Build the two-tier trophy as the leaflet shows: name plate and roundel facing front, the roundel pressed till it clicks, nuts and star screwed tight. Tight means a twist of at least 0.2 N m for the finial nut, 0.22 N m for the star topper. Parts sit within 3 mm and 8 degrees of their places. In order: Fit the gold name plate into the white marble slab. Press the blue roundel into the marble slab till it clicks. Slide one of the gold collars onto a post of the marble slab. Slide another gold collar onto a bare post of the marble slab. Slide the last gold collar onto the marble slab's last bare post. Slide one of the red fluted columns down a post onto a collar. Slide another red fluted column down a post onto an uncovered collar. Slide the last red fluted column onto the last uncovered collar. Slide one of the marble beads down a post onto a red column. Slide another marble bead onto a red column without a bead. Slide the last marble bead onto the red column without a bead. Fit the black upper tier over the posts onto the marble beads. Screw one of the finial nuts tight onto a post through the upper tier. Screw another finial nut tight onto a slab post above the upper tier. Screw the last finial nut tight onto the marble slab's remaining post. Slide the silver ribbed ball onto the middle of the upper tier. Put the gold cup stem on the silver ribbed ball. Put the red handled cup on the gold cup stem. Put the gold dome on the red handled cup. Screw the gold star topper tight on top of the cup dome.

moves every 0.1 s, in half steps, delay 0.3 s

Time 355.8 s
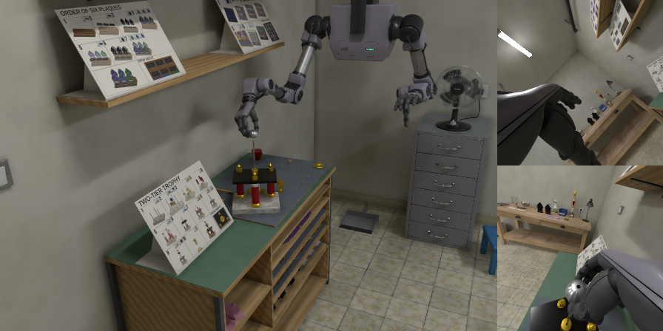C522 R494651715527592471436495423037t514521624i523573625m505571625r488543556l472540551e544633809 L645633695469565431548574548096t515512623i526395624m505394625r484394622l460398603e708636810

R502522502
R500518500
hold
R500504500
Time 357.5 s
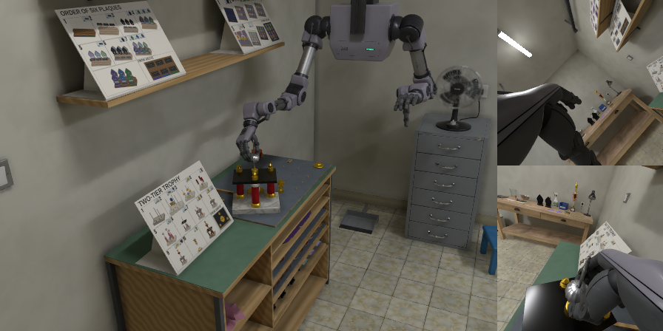C522 R494681715527592472436495423037t515520624i523573625m505571625r488543556l472540551e548635810 L645633695469565431548573548096t515512623i526395624m505394625r484394622l460398603e708636810

hold
hold
hold
Rt500505499i500497499m500498499
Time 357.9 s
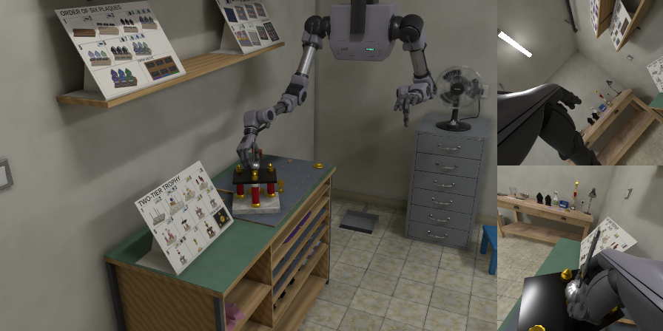C522 R494688715527592472436495423037t515521624i523573625m505571625r488543556l472540551e548635809 L645633695469565431548574548096t515512623i526395624m505394625r484394622l460398603e708636810

Rt500499500i500499500m500499500
Ri500501500m500501500
hold
Rt501500500i500501500m500501500
Rt500499500i500501500m500502500
Rt500495500i500505500m500505500
Rt500494500i501506500m500507500r500498504l500499504
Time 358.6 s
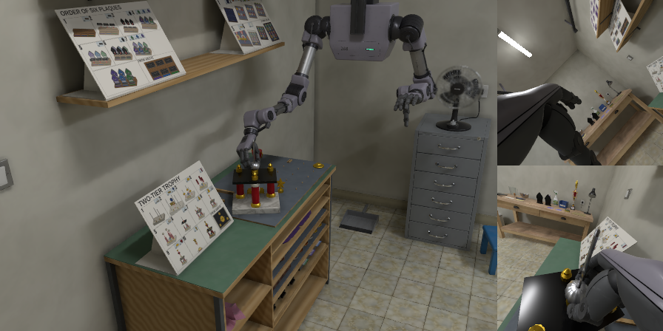C522 R494688715527592472436495423040t515518624i523574625m505573626r488543556l472540551e548635809 L645633695469565431548573548096t515512623i526395624m505394625r484394622l460398603e708636810

Rt500496500i500504500r500497506l501497505
Rt500499500r500497507l501498506
Rr500499506l500499504
Rr500500504l500500503
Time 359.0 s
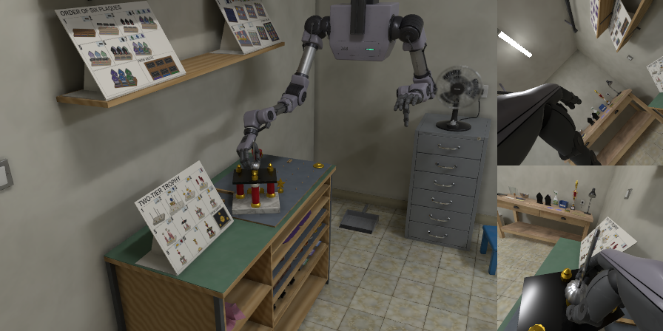C522 R494688715527592472436495423050t515514624i523579625m505578626r488542558l472540553e548635809 L645633695469565431548574548096t515512623i526395624m505394625r484394622l460398603e708636810

R500488500l500500502
R500468500r500500501
R500442500
R500414500
